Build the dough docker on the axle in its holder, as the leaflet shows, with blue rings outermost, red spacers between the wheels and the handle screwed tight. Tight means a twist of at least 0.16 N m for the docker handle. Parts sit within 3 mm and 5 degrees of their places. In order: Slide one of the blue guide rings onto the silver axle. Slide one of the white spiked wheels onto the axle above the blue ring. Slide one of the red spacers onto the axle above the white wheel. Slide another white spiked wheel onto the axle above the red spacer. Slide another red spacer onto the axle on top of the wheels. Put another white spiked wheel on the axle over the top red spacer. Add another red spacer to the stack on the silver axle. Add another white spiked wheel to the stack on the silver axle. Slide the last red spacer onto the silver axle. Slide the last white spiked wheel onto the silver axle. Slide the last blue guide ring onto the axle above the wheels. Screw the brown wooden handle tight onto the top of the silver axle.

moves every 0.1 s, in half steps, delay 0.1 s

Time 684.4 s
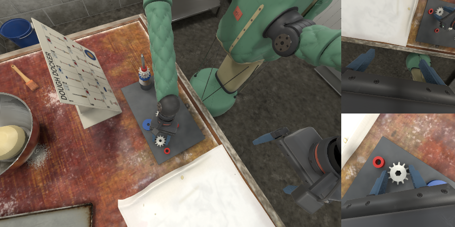C569 R502678282488587452403500525051e499572421 L569592254500600500457500590110e692555280

R486426552
R482420572
R478416581
R477418583
R477418583e478460577
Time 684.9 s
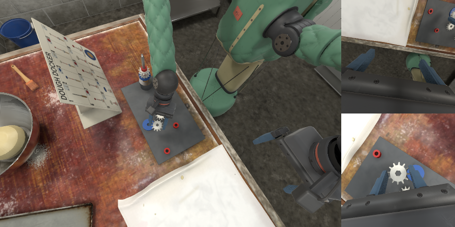C569 R498659298487586451403500526051e494558437 L569592254500600500457500590110e692555280

R477418585
R477420583
R477418585
R477420583
R474418586500502500500e491474584
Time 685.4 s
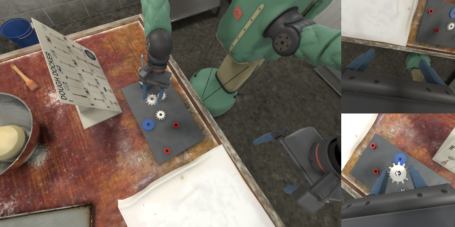C569 R492638319487586451403500525051e490545462 L569592254500600500457500590110e692555280

R476422589
R478426589
R475434595502502500500
R474448597e495492587
R478464589
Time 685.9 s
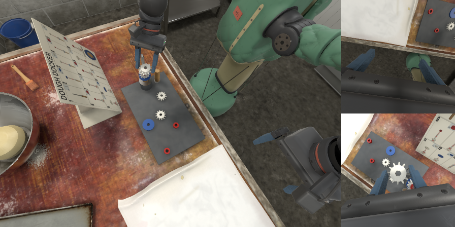C569 R485620343486586452404500527051e489538489 L569592254500600500457500590110e692556280

R483484576
R487496557
R494500538
R498500520
hold
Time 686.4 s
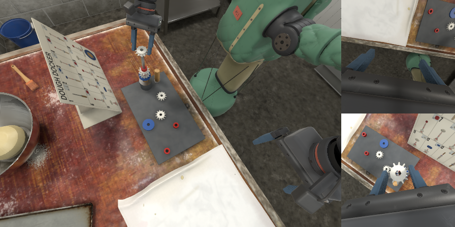C569 R481617358486587452404500527051e488538507 L569592254500600500457500590110e692556280

hold
hold
R501504504
R501510504
R501518504
R502524502e492510482
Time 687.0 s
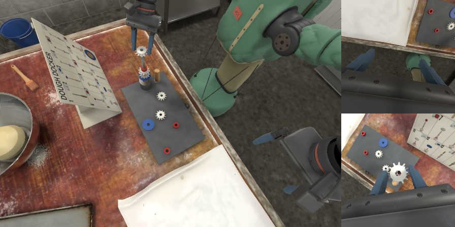C569 R481619358486587452404500527051e488538507 L569592254500600500457500590110e692556280

R502534502e490512479
R502542502e489516477
R502556502e483522474
R501568504e482526471
R501558504e484522472
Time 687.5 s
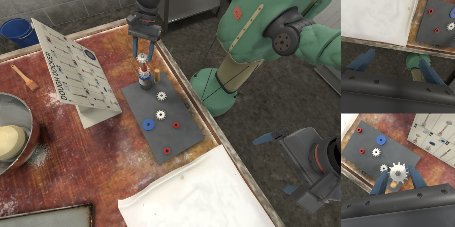C569 R481629358486587452404500527051e486540505 L569592254500600500457500590110e692556280

R503540503e489518477
R503520503e492514482
R501512504e491514486
R502506502e491512486
R502508502e491512486
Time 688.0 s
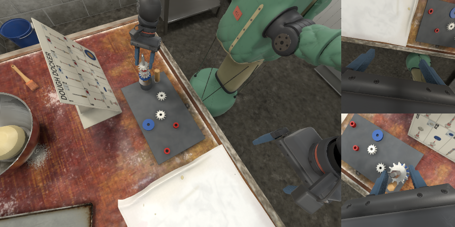C569 R481640358486587452404500527051e485543502 L569592254500600500457500590110e692556280

Re493512486
hold
hold
hold
R502498502500500500517
hold
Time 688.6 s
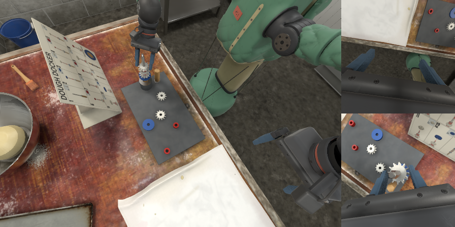C569 R481641358486587452404500527051e484543501 L569592254500600500457500590110e692556280

hold
hold
R504496517
R513496542498498500500
R534502559498492500500e499502541
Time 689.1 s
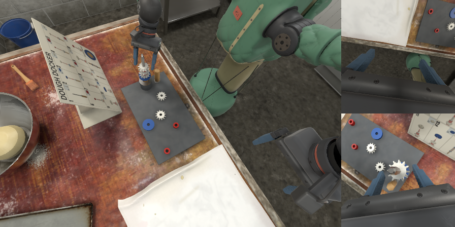C569 R482642360486587452404500527068e484543502 L569592253500600500457500590110e692556280

R561512565500486500500
R580516535500484500500
R592520484500484500500
R588522438500482500473e497502405
R576524417502482500500e497510387
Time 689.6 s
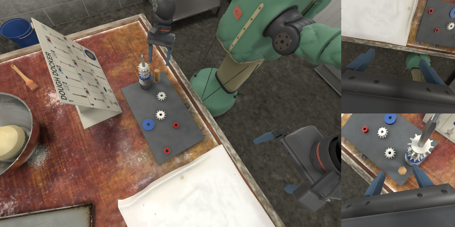C569 R500646365493586450401500515068e485542507 L570591254500600500456500590110e692556280

R563524410500482500500e493524386
R554526406500482500500e491536385
R542526403498482500500e491546387
R535528401498484500500e490556391
R528528396498486500500e492560390
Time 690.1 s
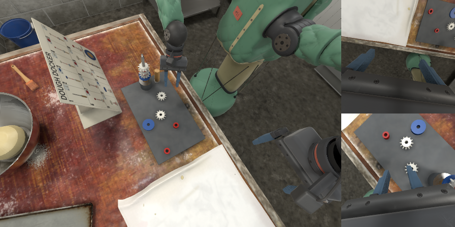C569 R514653340501587450400500498041e485546479 L569592254500600500457500590110e692556280

R524530395498490500500e500558389
R521532398e508556391
R521534398e514558392
R516532409e518554402
R512530427e517550418
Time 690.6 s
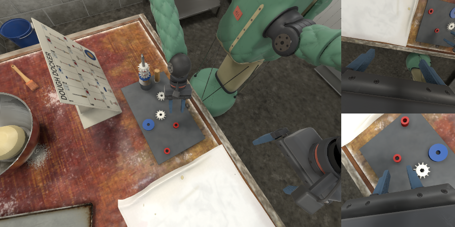C569 R521663312504587450400500492041e487558452 L569592253500600500457500590110e692556280

R509528449e513544435
R504524474
R502518492
R500506500
hold
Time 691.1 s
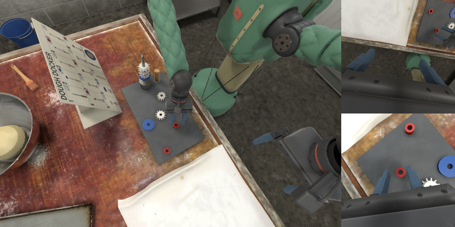C569 R522670302504587450400500492041e490565439 L569592254500600500457500590110e692555280

R500496502500500500500
hold
hold
R500518502
R498538502
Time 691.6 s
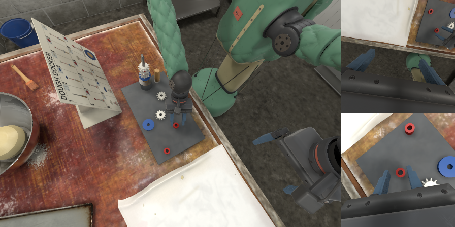C569 R522670302504587450400500492041e490565439 L569592254500600500456500590110e692555280

R498538500
R500524500
R502512502
R501504504
hold
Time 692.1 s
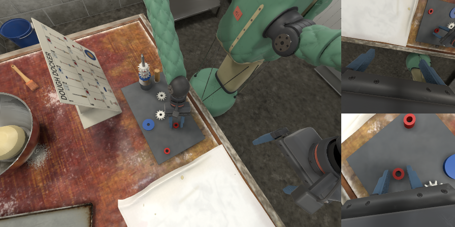C569 R521678301504587450400500492041e489569437 L569592254500600500457500590110e692555280

hold
R502498502500500500477
hold
hold
hold
hold
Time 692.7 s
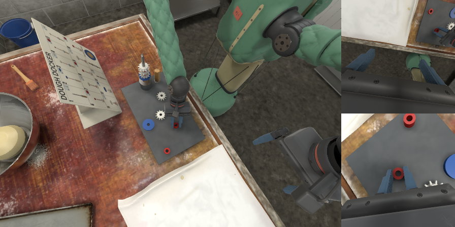C569 R521678301504587450400500492026e489570437 L569592254500600500457500590110e692555280

hold
R496474509
R489450520500496500500
R475428537500492500500
R466422552500488500500e466498568
R458418560500486500500
